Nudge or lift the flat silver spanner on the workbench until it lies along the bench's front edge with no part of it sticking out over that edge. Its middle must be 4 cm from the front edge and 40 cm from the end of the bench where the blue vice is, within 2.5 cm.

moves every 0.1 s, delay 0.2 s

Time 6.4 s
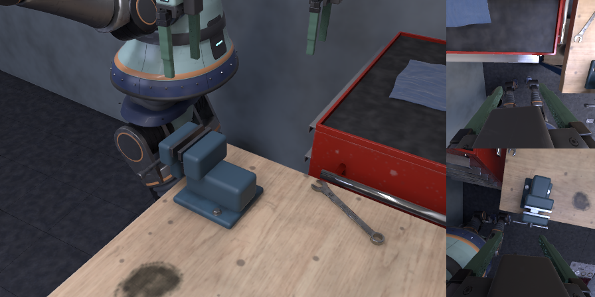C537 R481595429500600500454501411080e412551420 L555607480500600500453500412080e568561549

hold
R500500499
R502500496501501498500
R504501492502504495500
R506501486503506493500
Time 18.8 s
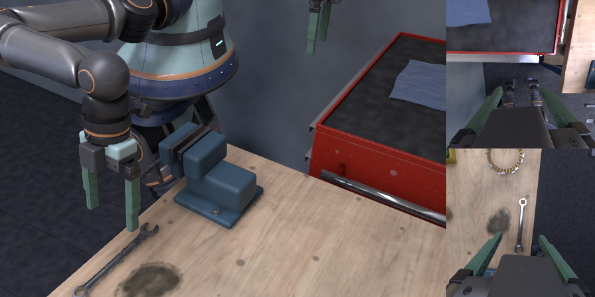C537 R456628364490599486417500556080e404573417 L555607480500600500453500412080e568561549

R500500500
hold
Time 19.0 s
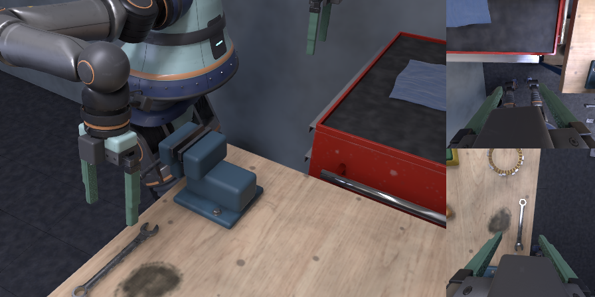C537 R456628365490599486417500556080e404573417 L555607480500600500453500412080e568561549

hold
hold
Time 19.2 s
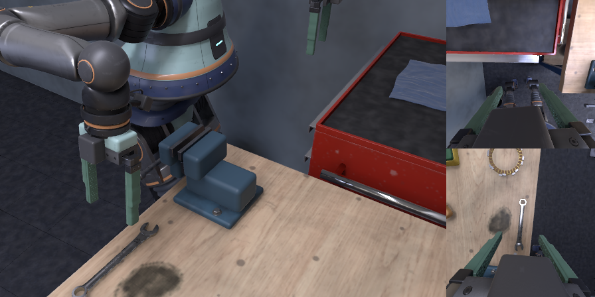C537 R456628365490599486417500556080e404573417 L555607480500600500453500412080e568561549

hold
hold
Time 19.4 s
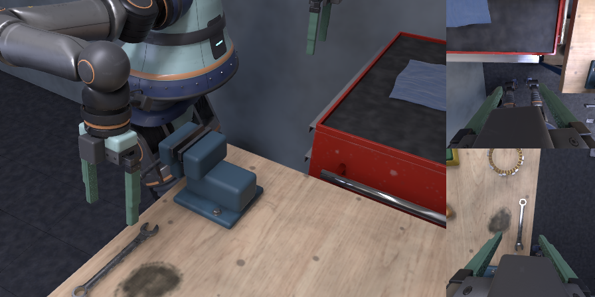C537 R456628365490599486417500556080e404573417 L555607480500600500453500412080e568561549

hold
hold
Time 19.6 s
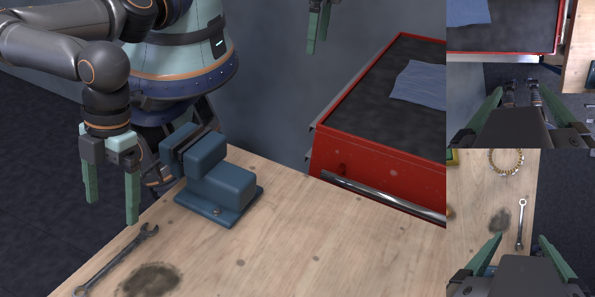C537 R456628365490599486417500556080e404573417 L555607480500600500453500412080e568561549

hold
hold
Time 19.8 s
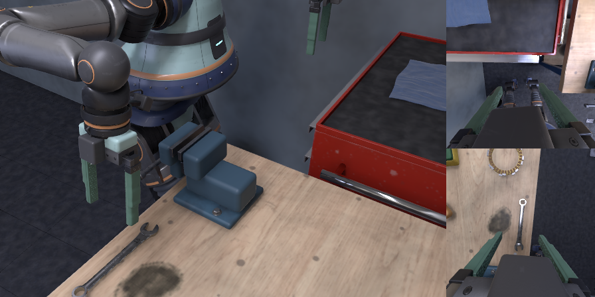C537 R456628365490599486417500556080e404573417 L555607480500600500453500412080e568561549

done
